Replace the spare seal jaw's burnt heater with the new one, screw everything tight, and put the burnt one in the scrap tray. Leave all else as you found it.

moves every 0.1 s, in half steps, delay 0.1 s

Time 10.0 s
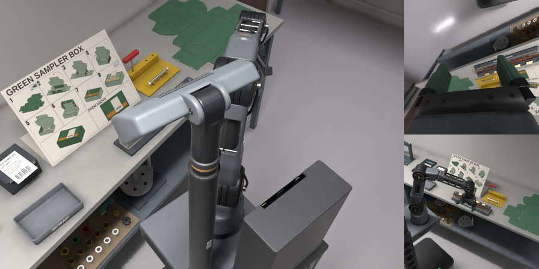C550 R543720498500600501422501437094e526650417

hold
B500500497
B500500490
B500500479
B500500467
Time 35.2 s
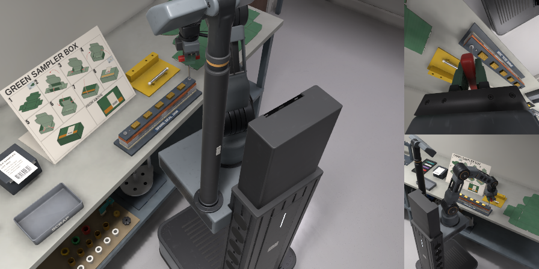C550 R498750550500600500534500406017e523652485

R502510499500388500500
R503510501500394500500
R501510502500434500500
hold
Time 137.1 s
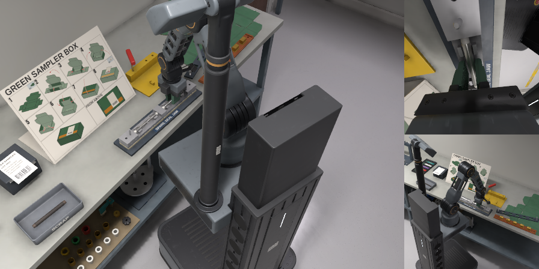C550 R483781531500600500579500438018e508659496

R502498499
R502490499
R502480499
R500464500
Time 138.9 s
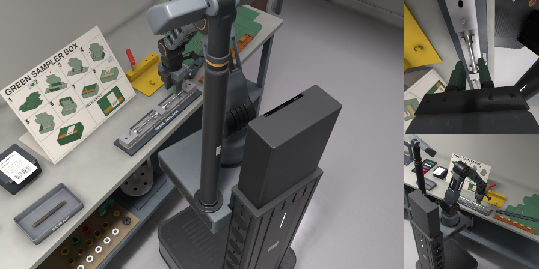C550 R484768533500600500578500438032e515654487

R552502566500498500500
R560502575
R564502580500498500500
R564502580
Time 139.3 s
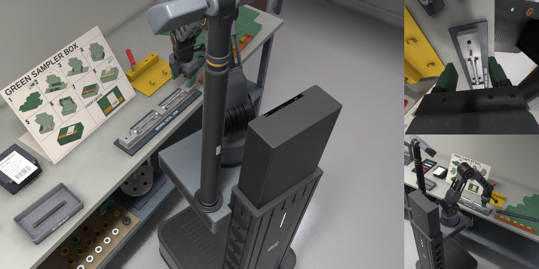C550 R493768544500600500579500439063e518656494

R563502583502498499500
R565500584502496499500
R565500584
R565500584
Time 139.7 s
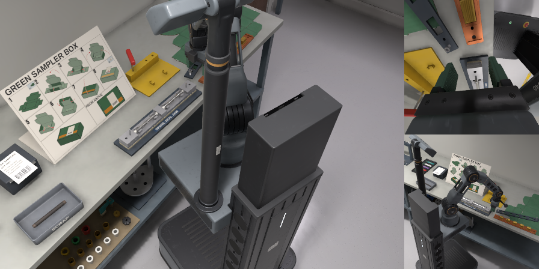C550 R507769562499600500580500440064e522660504

R563502583499498498500
R564502582
R564504580500498500500
R562506581502498499500
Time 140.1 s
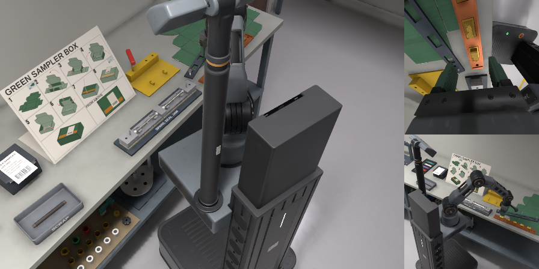C550 R521769580500600499581500441064e528667515

R557510574502498499500
R548512563
R535512546500498500500
R523514532
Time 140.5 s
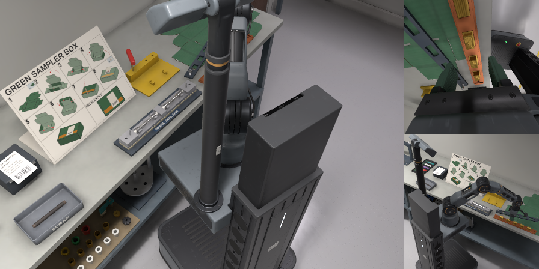C550 R535771597500600500582500442064e533678524

R511514517
R505510507502500499500
R503506503
hold
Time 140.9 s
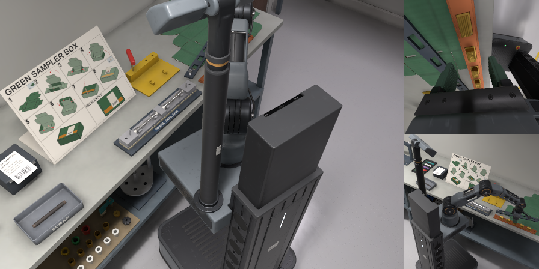C550 R538773602500600500582500443064e535682528

R500500500
hold
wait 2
R498512501
R497526499
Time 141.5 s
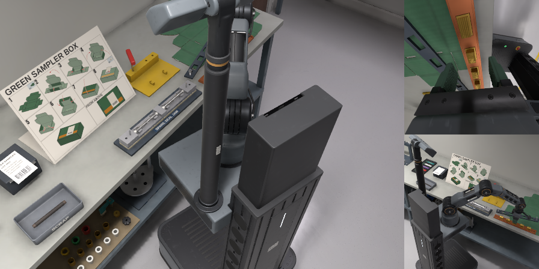C550 R539774602500600500582500443064e535682528

R497542499
R500550500
R500550500
R500542500
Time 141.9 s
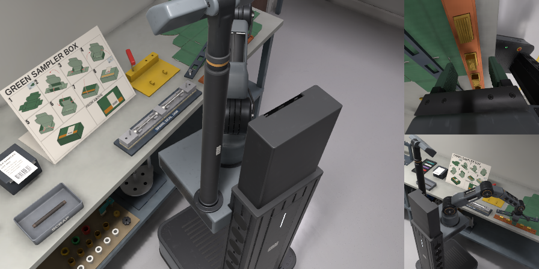C550 R538780602500600500582500443064e535686530

R500530500
R500518500
R500510500
hold
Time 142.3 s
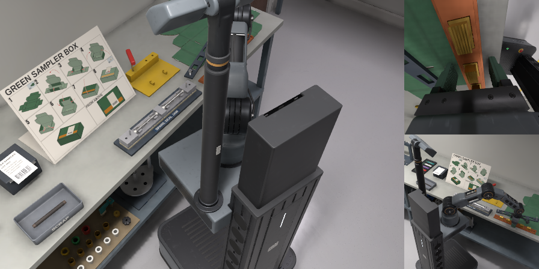C550 R538789602500600500582500443064e535690533

R500500500500500500460
R500500500500500500460
R500500500500500500460
hold
R500500500500500500460
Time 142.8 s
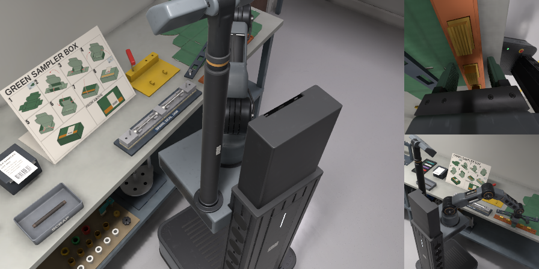C550 R538789602500600500582500443056e535690533

R500500500500500500460
R500500500500500500460
R500500500500500500490
R500500500500502500490
R500500500500502500490
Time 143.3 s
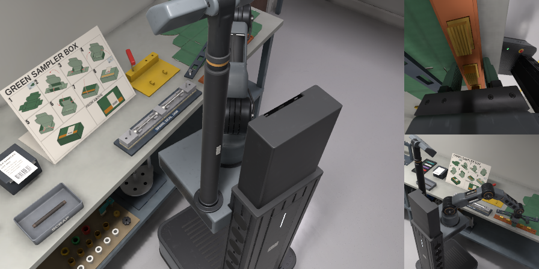C550 R538789602500600500582500443044e535690533

R500500500500500500500
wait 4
R500498500
R500494500
R500488500
R500480500
R500468500
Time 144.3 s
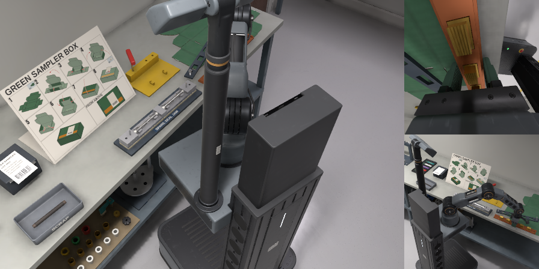C550 R538789602500600500582500443044e535690532

R499458503
R499458503
R500456500
R500462500
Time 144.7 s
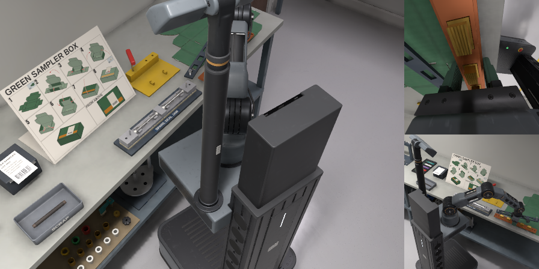C550 R538785602500600500582500443044e535688531

R500472500
hold
hold
hold
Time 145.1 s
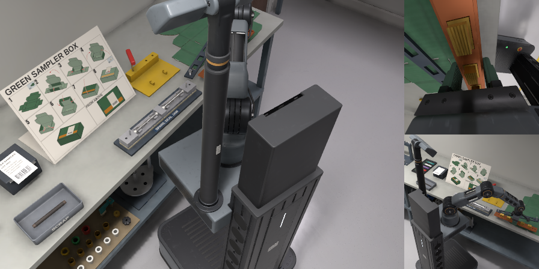C550 R538781602500600500582500443044e535686530

hold
hold
R501484497
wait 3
R500484500
R499478498
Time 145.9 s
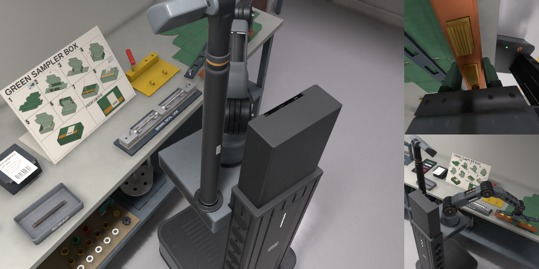C550 R538781602500600500582500443044e535686530

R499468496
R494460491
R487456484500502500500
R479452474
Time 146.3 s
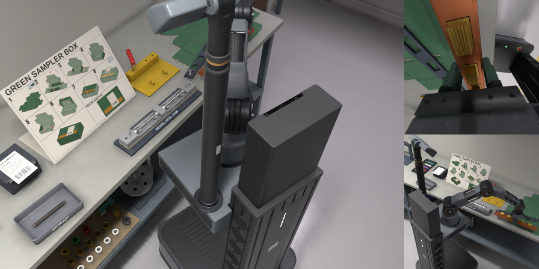C550 R538777601500600500582500443044e535683529

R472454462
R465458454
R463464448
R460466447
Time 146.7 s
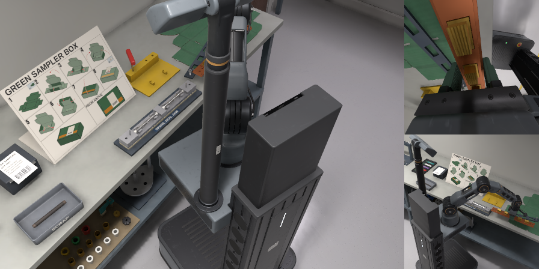C550 R532771594500600500581500442044e532675522

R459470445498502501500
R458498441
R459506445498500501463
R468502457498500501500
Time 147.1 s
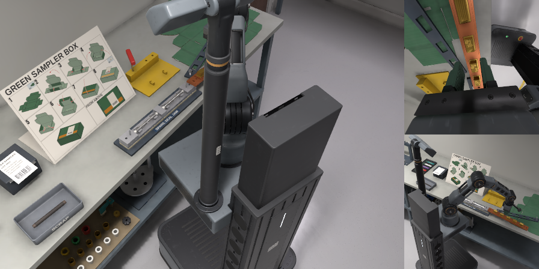C550 R523766583500600501581500441034e528667514

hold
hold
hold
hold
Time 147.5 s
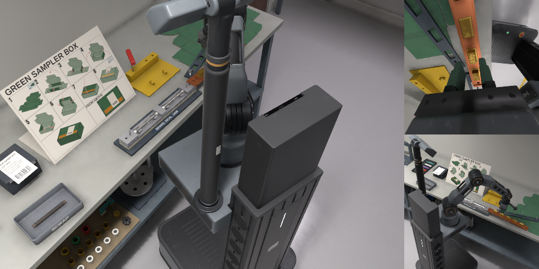C550 R519766578500600500581500441031e527664511

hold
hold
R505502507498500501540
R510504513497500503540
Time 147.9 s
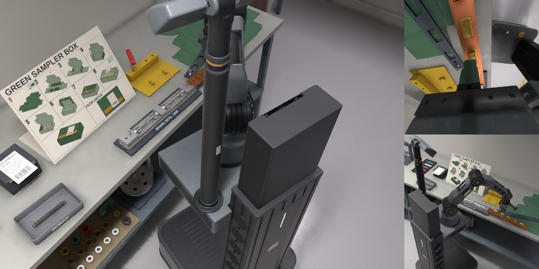C550 R519766578500600500581500441000e527664511

R516506524495500504540
R521508532493498505540
R525510535493498505540
R526510533493500505540
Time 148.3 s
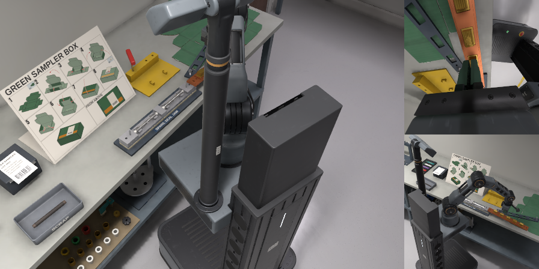C550 R522767582497600496581500442008e528668515

R522508530493500505540
R517508526495500504538
R511506517496500501500
R508502510498500501500
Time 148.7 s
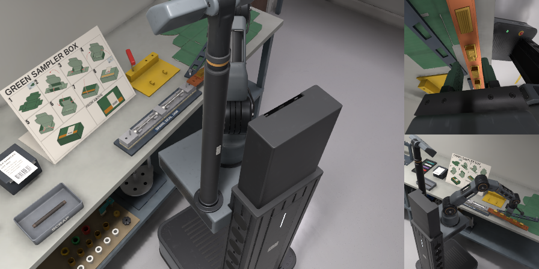C550 R527769589494599491581500442044e531674521

hold
hold
hold
hold
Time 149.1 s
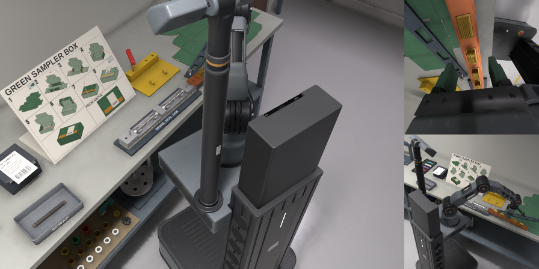C550 R528770590493599490581500442064e532675523

hold
hold
hold
R501500502
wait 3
R497512499
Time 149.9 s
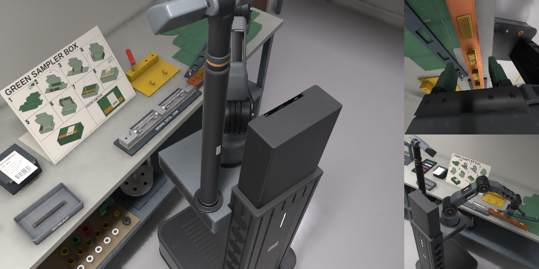C550 R528770590493599490581500442064e532676523

R497524497
R498538494
R498546494
R498546494
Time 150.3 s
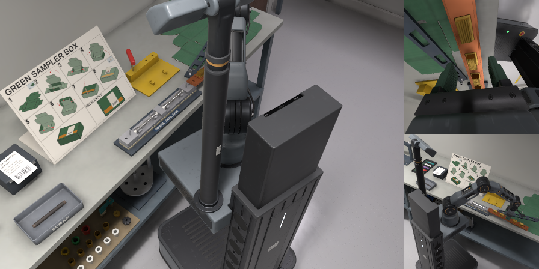C550 R528774590493599490581500442064e531677524

R497540497
R499528496
R499516498
hold
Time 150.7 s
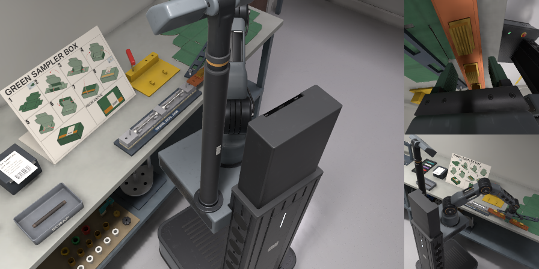C550 R527783589493599490581500442064e531681527

R500502500
R500500500500500500460
R500500500500500500460
R500500500500500500460
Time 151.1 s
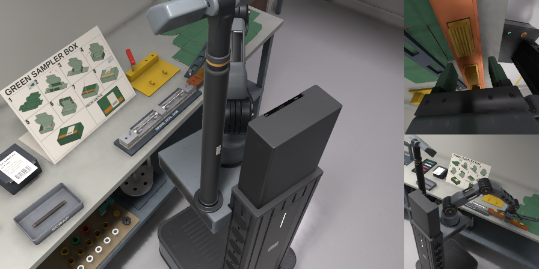C550 R527784589493599490581500442063e531681527

R500500500500500500460
R500500500500500500460
R500500500500500500490
R500500500500500500490
R500500500500500500490
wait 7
R500496500
R500492500
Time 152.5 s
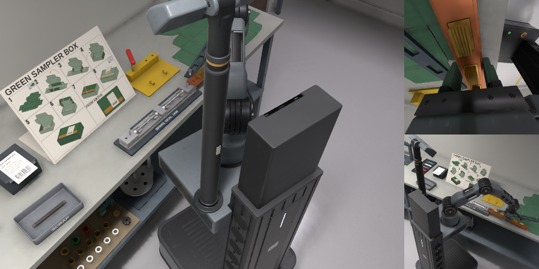C550 R527784589493599490581500442044e531681527

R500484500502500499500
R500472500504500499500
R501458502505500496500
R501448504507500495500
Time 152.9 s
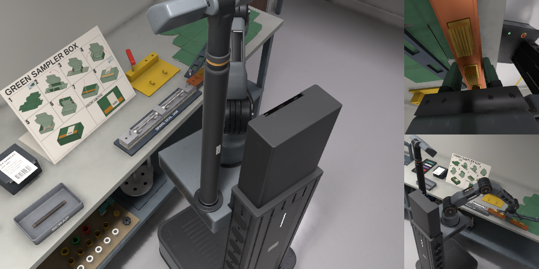C550 R527782589494600492581500442044e531680526

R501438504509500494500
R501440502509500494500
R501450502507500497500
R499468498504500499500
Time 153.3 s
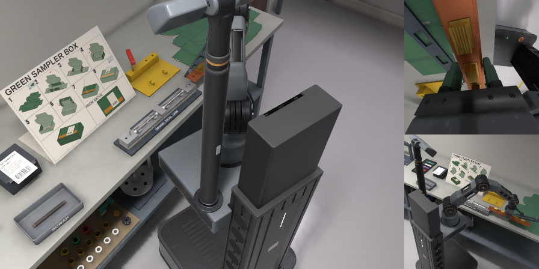C550 R527771590498600498581500442045e530674521

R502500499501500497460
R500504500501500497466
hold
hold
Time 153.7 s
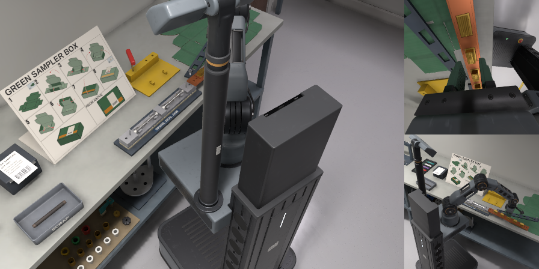C550 R528769590500600500581500442026e530672519

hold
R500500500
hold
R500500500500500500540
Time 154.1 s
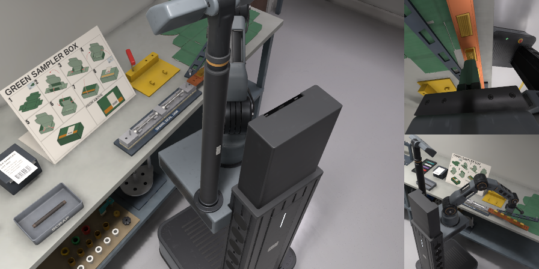C550 R527769589500600500581500442000e530672519

R501502502498500501540
R501504504495500504540
R501504504492500507540
R501506504490500508540
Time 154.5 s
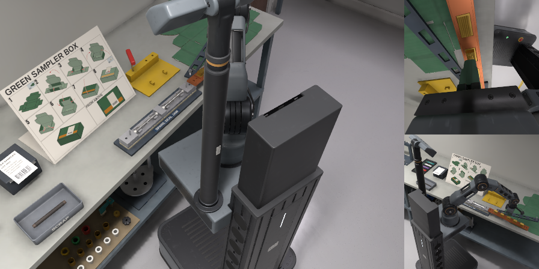C550 R528770590499600498581500442000e530673520

R501506504490502506540
R501504504491502506540
R501502502495500504539
R501500502498500501500
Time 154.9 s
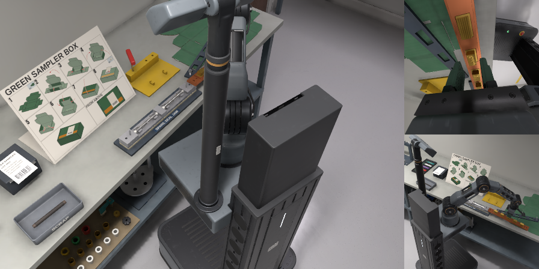C550 R528771591493599491581500441038e531676523

hold
hold
hold
hold
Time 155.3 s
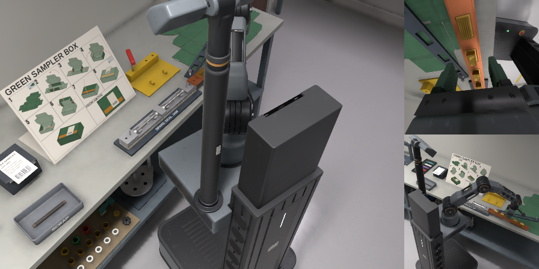C550 R528771591493599490581500441064e532676524

hold
R499512498
R499524496500498500500
R498538494
R498546494500498500500
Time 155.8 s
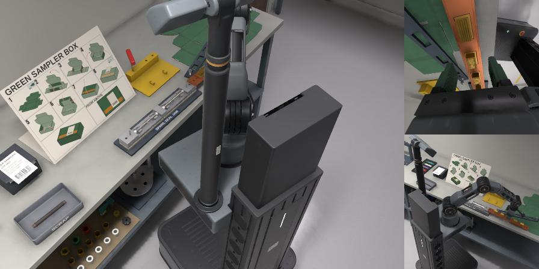C550 R528774590493599490581500442064e532677524

R497544497
R497538497
R499528496
R499518498
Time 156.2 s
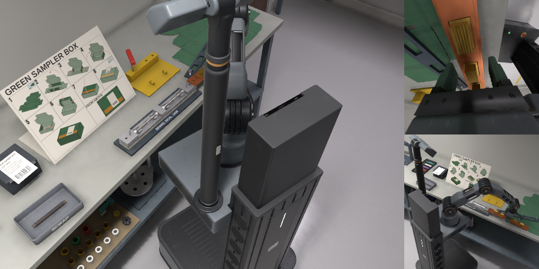C550 R527784589493599490582500442064e531681527

R500508500
hold
hold
R500498500500500500460
R500498500500500500460
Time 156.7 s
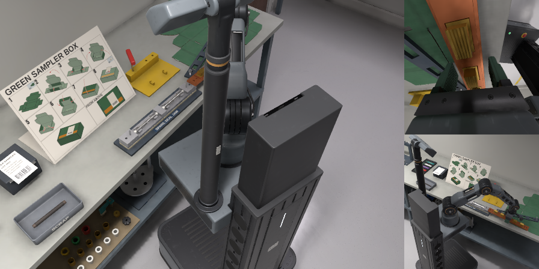C550 R527785589493599490582500442064e531682528

R500500500500500500460
hold
R500500500500500500460
R500500500500500500460
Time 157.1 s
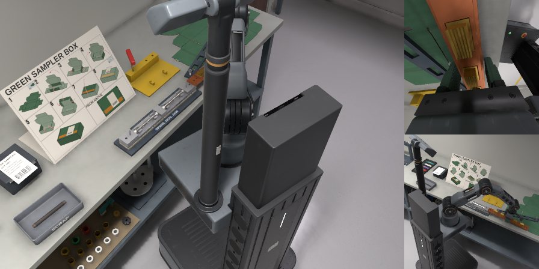C550 R527785589493599490582500442046e531682528

R500500500500500500490
R500500500500500500490
R500500500500500500490
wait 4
R500496500
R500494500
R500486500
R500478500
R501468502504500499500
